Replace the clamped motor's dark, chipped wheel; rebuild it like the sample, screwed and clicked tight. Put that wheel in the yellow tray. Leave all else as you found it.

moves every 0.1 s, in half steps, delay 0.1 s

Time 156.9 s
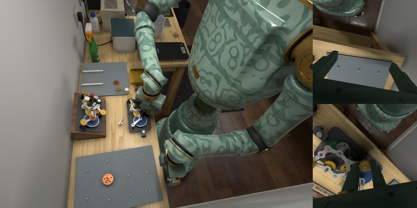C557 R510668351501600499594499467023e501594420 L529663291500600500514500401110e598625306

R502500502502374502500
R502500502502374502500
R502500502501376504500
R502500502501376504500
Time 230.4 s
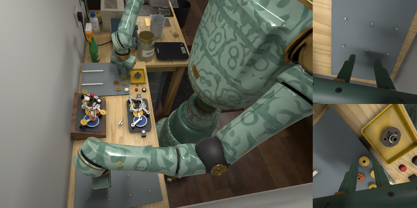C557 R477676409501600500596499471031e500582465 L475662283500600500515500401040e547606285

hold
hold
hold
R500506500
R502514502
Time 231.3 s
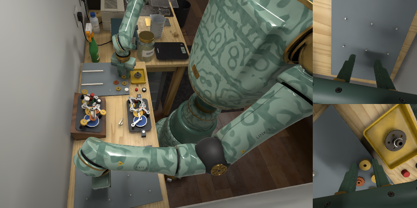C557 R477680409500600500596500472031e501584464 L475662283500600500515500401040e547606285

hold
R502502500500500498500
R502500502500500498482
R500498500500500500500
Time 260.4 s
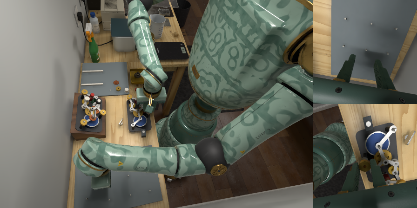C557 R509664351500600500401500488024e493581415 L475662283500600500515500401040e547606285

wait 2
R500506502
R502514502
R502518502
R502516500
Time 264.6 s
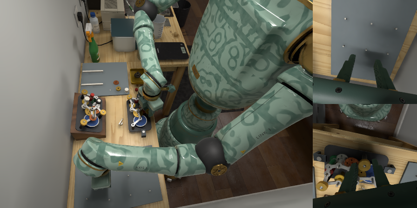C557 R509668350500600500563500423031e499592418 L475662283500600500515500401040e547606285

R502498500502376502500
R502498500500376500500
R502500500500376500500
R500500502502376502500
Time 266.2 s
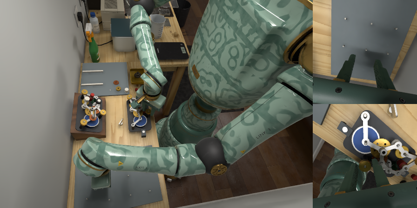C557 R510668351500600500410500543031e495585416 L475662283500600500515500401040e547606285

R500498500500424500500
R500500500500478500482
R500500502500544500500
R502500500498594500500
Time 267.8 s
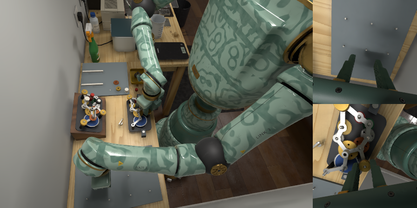C557 R509668351500600500578500563023e497588417 L475662283500600500515500401040e547606285

R502500498498626500500
R502500498498624498500
R502500498497624497500
R502500498496624499500e503506505
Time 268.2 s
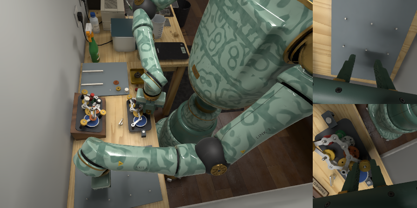C557 R510668351500600501597501478023e498590418 L475662283500600500515500401040e547606285

R500500498498626498500
R500500498498626498500
R500500498498626498500
R500500498496616499500
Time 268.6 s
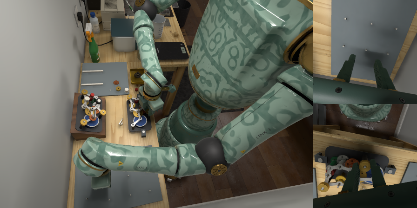C557 R510668351500600501543501410023e499591418 L475662283500600500515500401040e547606285

R500500498498574500500
R500500500498528500500
hold
hold
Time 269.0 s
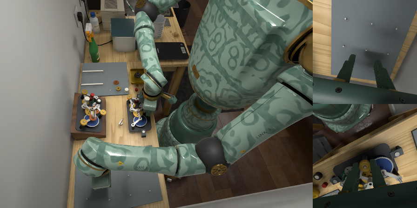C557 R510668351500600501489501401023e500593419 L475662283500600500515500401040e547606285

hold
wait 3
R500502500498500500510
R500502500500490500508
R500500502500448502500
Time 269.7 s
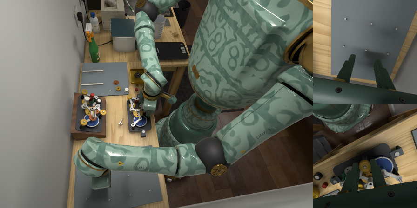C557 R510668351500600501489501401024e500593419 L475662283500600500515500401040e547606285

R500498500500404502500
R500498500500382502500
R502500500500376500500
R500500500502376502500
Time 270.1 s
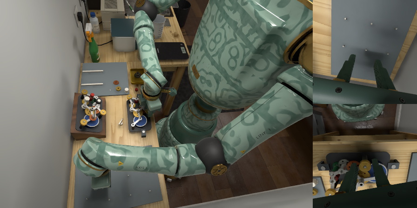C557 R510668351500600500544500410031e499592419 L475662283500600500515500401040e547606285

R500500500502376502500
R502498500502376502500
R502498500502376500500
R500498500500374500500
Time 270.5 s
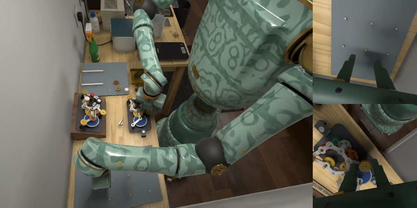C557 R510669351499600500598501478031e498590418 L475662283500600500515500401040e547606285

R500500500500376500500
R500500502502376502500
R500500500502376502500
R500498500500376502500
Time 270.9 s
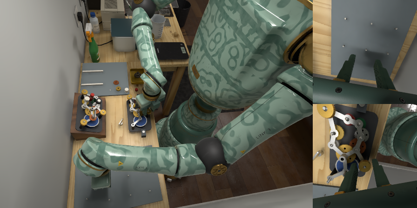C557 R510669351500600500578500563031e497588417 L475662283500600500515500401040e547606285

R502500500500376502500
R502500500502374502500
R500498500502376502500
R500498500500376500500
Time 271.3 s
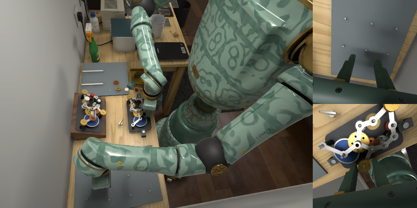C557 R510669351500600500500500600031e496587417 L475662283500600500515500401040e547606285

R500500500500376500500
R502500500500376502500
R502498500500376502500
R500498500502376502500
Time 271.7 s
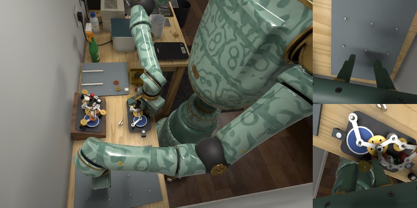C557 R509669351500600500429500571031e496585416 L475662283500600500515500401040e547606285

R500500500502384502500
R500500500500424500500
R500500502500476500482
R500498502500544500500
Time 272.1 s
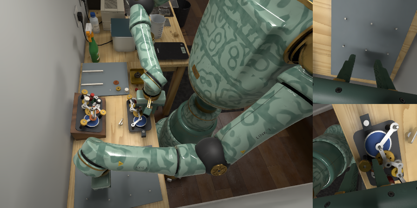C557 R509669351500600500400500491031e495584415 L475662283500600500515500401040e547606285

R500500500500596500500
R500500500498620498500
R500500500498624498500
R500500500498626498500
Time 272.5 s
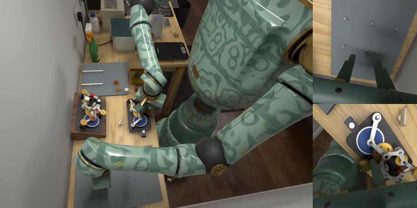C557 R509668351500600500405500533024e495585416 L475662283500600500515500401040e547606285

R500500500500624498500
R500500500498624498500
R500500500498624498500
R500500500498624498500
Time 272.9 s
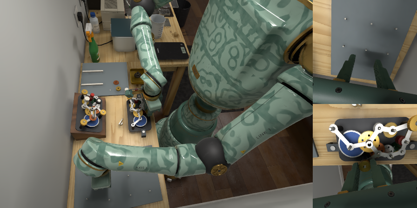C557 R509669351500600500477500597024e496586416 L475662283500600500515500401040e547606285

R500500500498626500500e502502502
R500500500498626500500
R500500500498624500500
R500500500498624500500
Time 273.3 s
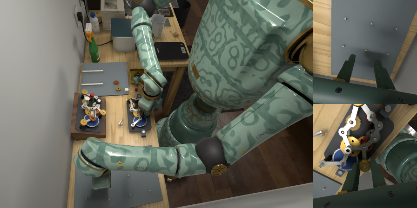C557 R509669351500600500562500578024e497587417 L475662283500600500515500401040e547606285

R500500500498626500500
R500500500498626498500
R500500502498624498500
R502500502498624498500
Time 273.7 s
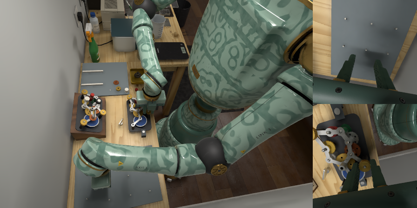C557 R510669351500600500600500500024e498589418 L475662283500600500515500401040e547606285

R502500502498626498500
R502500500498626498500
R502500500498624498500e502506502
R502500500498624498500
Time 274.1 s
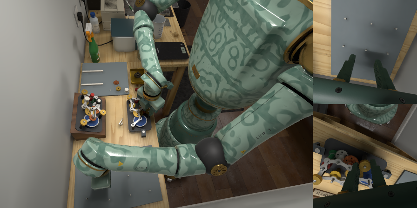C557 R510669351500600500562501422024e499592419 L475662283500600500515500401040e547606285

R502500500498616498500
R502500500498576498500
R502500500498530500500
hold
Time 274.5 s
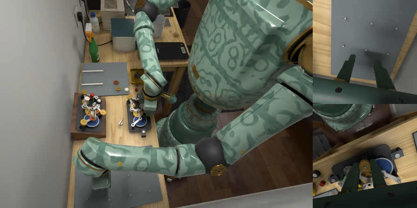C557 R510669351500600501491501400024e500593419 L475662283500600500515500401040e547606285

hold
R502500500498498500510
R502500500498490500507
R500498500500450500500
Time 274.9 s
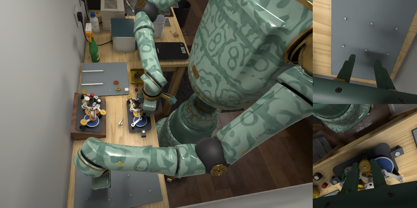C557 R510669351500600501489501401034e500593419 L475662283500600500515500401040e547606285

R500498500500406500500
R500498500500382502500
R500498500500378502500
R500498500502376502500
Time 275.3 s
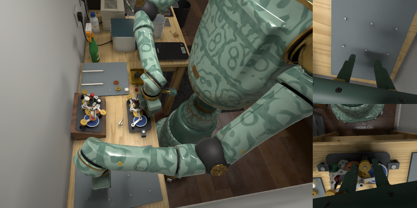C557 R510669351500600500533500406031e499592419 L475662283500600500515500401040e547606285

R502500500502378502500
R502500500502378502500
R500498500502378500500
R500498500502378500500
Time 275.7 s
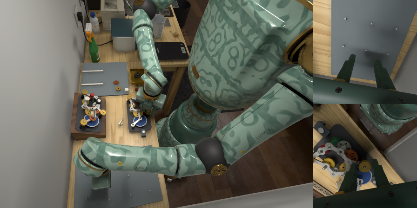C557 R510669351500600500594500466031e498590418 L475662283500600500515500401040e547606285

R500500500500378500500
R500500500500376502500
R500498502500376502500
R500498500500378502500
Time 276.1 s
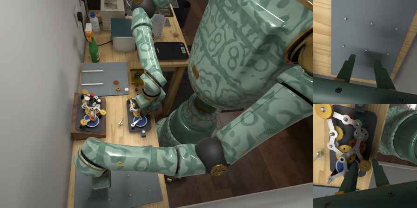C557 R509669351500600500580500560031e497588417 L475662283500600500515500401040e547606285

R500500500502378502500
R502500500502378502500
R502498500500378502500
R500498500500378500500
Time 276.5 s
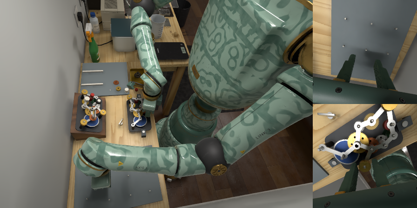C557 R509669351500600500504500600031e496587416 L475662283500600500515500401040e547606285

R500500502502376502500
R502500500502378502500
R502498500500378500500
R500498500500378500500
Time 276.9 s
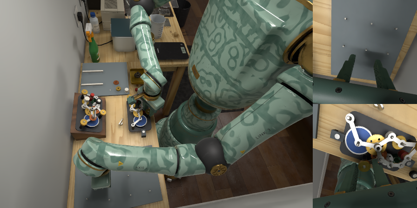C557 R509669351500600500433500574031e495585416 L475662283500600500515500401040e547606285

R500500500500386502500
R500500500500424502500
R500498500500476500482
R500498500500544498500
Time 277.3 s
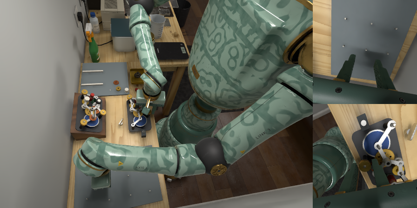C557 R509669351500600500400500497031e495584415 L475662283500600500515500401040e547606285

R502500500500596498500
R500500500500620500500
R500500500498624500500
R500500500498624498500
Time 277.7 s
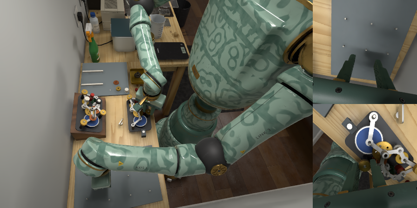C557 R509668351500600500413500549024e495585415 L475662283500600500515500401040e547606285

R500500500498624498500
R500500500498624498500
R500500500498624498500
R500500500498624500500
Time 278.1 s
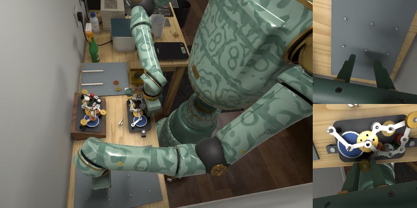C557 R509669351500600500483500599024e496586416 L475662283500600500515500401040e547606285

R500500500498624500500
R500500500498624500500e501504504
R500500500498624500500
R500500500498624500500
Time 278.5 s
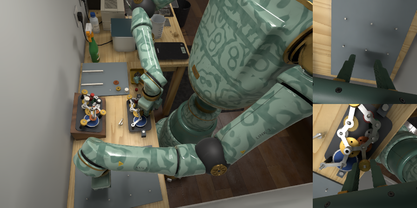C557 R509669351500600500566500575024e497588417 L475662283500600500515500401040e547606285

R500500500498624500500
R500500500498624500500
R500500500498626498500
R502500500498624498500
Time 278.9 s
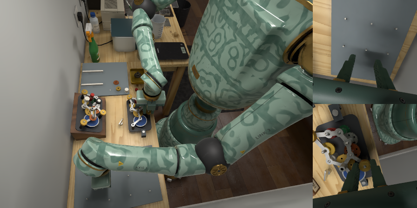C557 R510669351500600500600500507024e498590418 L475662283500600500515500401040e547606285

R502500500498620498500
R502500500498598498500
R502500500498574498500
R502500500498562500500
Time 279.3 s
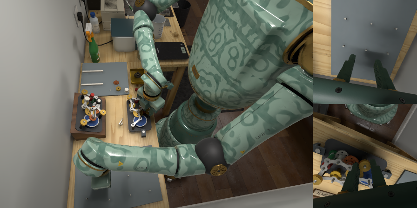C557 R510669351499600501570501429024e499592418 L475662283500600500515500401040e547606285

R502500500498556500500
R500500500498536500500
hold
hold
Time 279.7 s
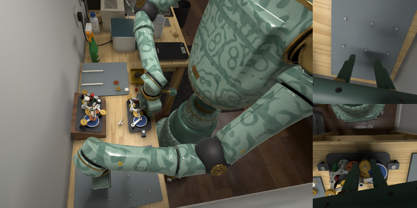C557 R510669351500600500535500406024e499593419 L475662283500600500515500401040e547606285

R500500500500514500500
R500500500500528500500
R500500500500534500500e498496500
R502500500498532500500
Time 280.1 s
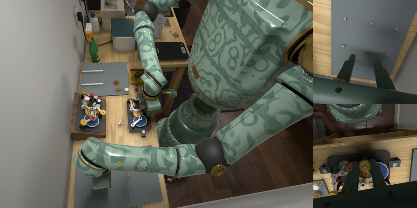C557 R510669351500600500523501403024e500593419 L475662283500600500515500401040e547606285

R502500500500522500500
hold
hold
R500500500500502498510
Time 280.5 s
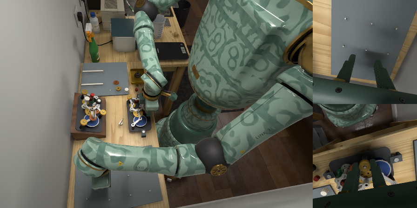C557 R510669351499600500509500400023e499592419 L475662283500600500515500401040e547606285

R500500500500502498508
hold
hold
R502494502
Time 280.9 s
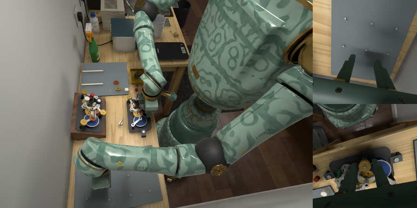C557 R510669351500600501508501400031e499592419 L475662283500600500515500401040e547606285

R502476502
R497458503500492502500
R479450520500456502500
R458454544500416500500
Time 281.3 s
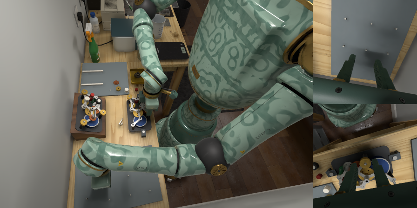C557 R509664351500600500510500401031e498590420 L475662283500600500515500401040e547606285

R437474564502396500500
R427496574502392500500
R424512576502392500500
R424520576502390502500
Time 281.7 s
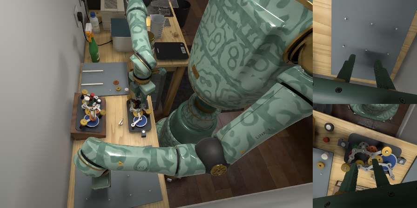C557 R498659363500600500570500428031e493584432 L475662283500600500515500401040e547606285

R427528574502390502500
R429534573502398502500
R432544571502434500500
R437550564
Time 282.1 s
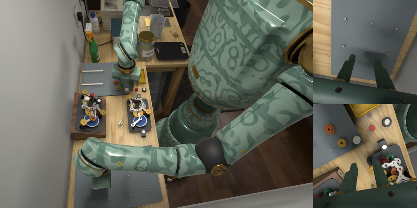C557 R482664378500600500600500497031e494583445 L475662283500600500515500401040e547606285

R453552547
R471548529500500502500
R489530514
hold
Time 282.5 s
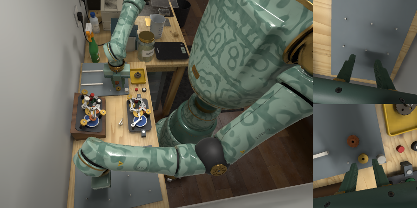C557 R472675389500600500600500508031e497587448 L475662283500600500515500401040e547606285

hold
hold
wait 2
R500498498
hold
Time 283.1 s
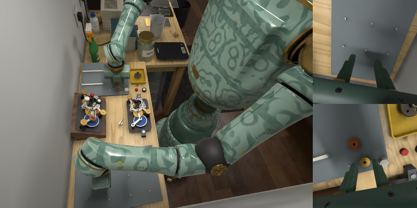C557 R472676389500600500600500508031e497587448 L475662283500600500515500401040e547606285

hold
hold
R502508500
R502516500
R502520500
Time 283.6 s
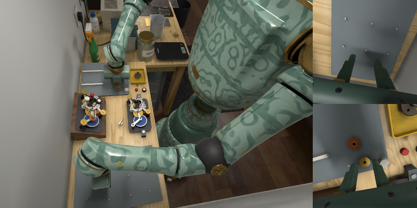C557 R472677389500600500600500508031e497588448 L475662283500600500515500401040e547606285

R500518500
R500514500
R500508500
hold
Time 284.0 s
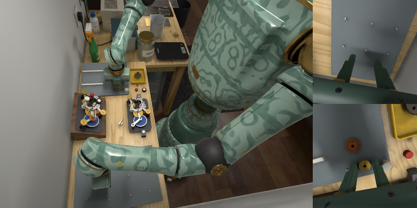C557 R472680389500600500600500508031e498590446 L475662283500600500515500401040e547606285

R500502500
R502500500500500500482
R502500500
hold
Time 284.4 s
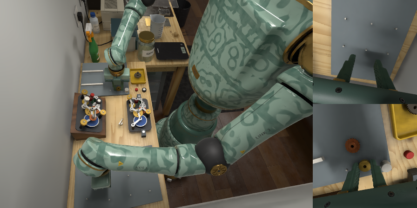C557 R472681389500600500600500508024e498590446 L475662283500600500515500401040e547606285

hold
R500498500
R500492500
R500484500
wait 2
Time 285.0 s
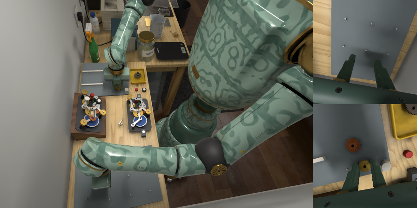C557 R472680389500600500600500508024e498589447 L475662283500600500515500401040e547606285

hold
hold
R504472491500454500500
R510448480500408500500
